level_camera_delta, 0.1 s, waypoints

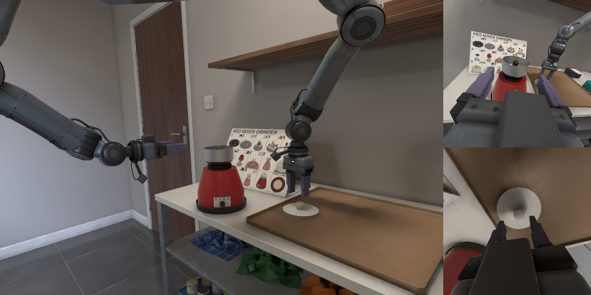R 249 286 858, 0 100 0, 50 0 -86, 52. L -156 113 868, 83 0 56, 56 0 -83, 94. Base. Camera 365, -1 14 99, 100 5 0

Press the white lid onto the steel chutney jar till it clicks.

R508515496500502500500 L500500500 B500500500
